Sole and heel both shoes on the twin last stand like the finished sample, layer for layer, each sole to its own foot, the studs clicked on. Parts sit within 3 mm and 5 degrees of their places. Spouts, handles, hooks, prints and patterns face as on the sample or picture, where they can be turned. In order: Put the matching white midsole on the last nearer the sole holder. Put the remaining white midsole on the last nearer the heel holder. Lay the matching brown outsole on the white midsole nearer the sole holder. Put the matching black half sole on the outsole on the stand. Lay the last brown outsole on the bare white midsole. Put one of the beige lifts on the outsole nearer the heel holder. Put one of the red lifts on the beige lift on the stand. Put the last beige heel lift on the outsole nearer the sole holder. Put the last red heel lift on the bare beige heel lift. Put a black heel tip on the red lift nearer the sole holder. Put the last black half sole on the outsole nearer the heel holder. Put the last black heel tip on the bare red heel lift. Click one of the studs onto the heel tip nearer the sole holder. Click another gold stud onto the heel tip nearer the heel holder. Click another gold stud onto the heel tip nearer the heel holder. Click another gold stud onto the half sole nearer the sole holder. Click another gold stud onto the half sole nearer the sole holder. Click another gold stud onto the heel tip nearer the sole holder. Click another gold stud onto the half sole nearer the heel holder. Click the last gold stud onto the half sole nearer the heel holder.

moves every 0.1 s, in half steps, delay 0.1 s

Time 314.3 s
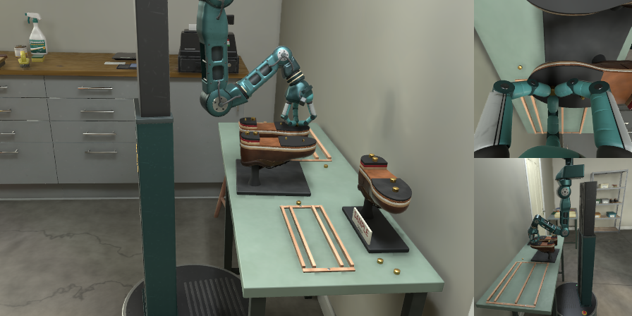C523 R561623615503600507413499548010t500487635i511506635m488507636e491599599

hold
hold
Rt500511492i486492488m515491488
Rt500500499i499500500m501500500
Rt500499500i501500500m499500500
R502498500t500498500i502501500m498501500
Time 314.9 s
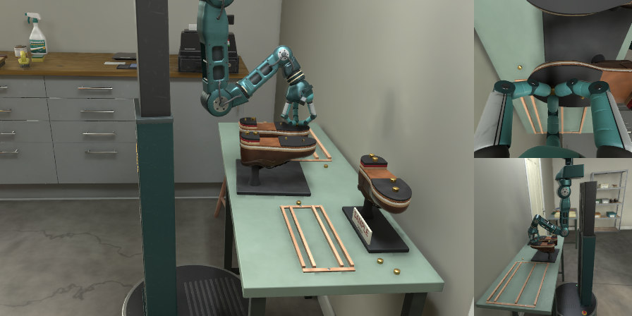C523 R561623615503600507412499548009t500487636i511506636m488507637e491599600

Rt500497500i502501499m497502500
Rt500496500i503501499m497502500
Ri504502500m497502500
hold
hold
